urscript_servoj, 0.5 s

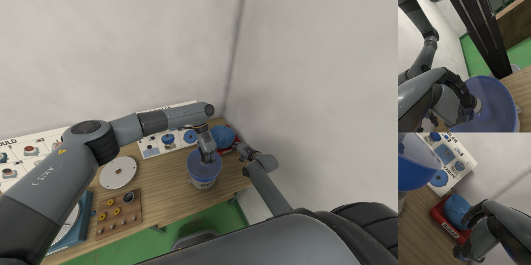R joints -25 20 -5 115 14 -35 -4, 468 -336 117, 30 -8 -95, 94 17 29, 46, tips 17 15 123, 26 78 124, 6 78 124, -13 40 67. L joints 80 11 -81 68 119 -82 -97, 441 -127 219, 0 1 -100, 96 29 1, 31, tips 17 -25 123, 26 -73 125, 6 -73 125, -14 -43 56. Torso joints 817. Base. Head -14 49. Camera 126 -21 770, 64 -16 -75, -25 -97 0
servoj([-0.4299, 0.3571, -0.0840, 2.0157, 0.2376, -0.6110, -0.0637]) # right
rq_move(132) # right
set_thumb([0.017, 0.015, 0.123]) # right
set_index([0.026, 0.078, 0.124]) # right
set_middle([0.006, 0.078, 0.124]) # right
set_ring([-0.013, 0.040, 0.067]) # right
servoj([1.4007, 0.1967, -1.4126, 1.1897, 2.0833, -1.4305, -1.6881]) # left
rq_move(172) # left
set_thumb([0.017, -0.025, 0.123]) # left
set_index([0.026, -0.073, 0.125]) # left
set_middle([0.006, -0.073, 0.125]) # left
set_ring([-0.014, -0.043, 0.056]) # left
set_torso([0.817])
set_base([0.000, 0.000, 0.0000])
set_head([-0.2508, 0.8484])

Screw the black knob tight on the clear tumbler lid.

servoj([-0.4279, 0.3577, -0.0838, 2.0112, 0.2390, -0.6093, -0.0642]) # right
set_index([0.027, 0.078, 0.124]) # right
set_middle([0.006, 0.077, 0.124]) # right
set_ring([-0.013, 0.040, 0.066]) # right
servoj([1.4630, 0.5465, -1.6273, 1.7267, 1.8924, -0.6435, -0.6638]) # left
rq_move(163) # left
set_thumb([0.017, -0.023, 0.123]) # left
set_index([0.026, -0.074, 0.125]) # left
set_middle([0.006, -0.074, 0.125]) # left
set_ring([-0.013, -0.043, 0.056]) # left
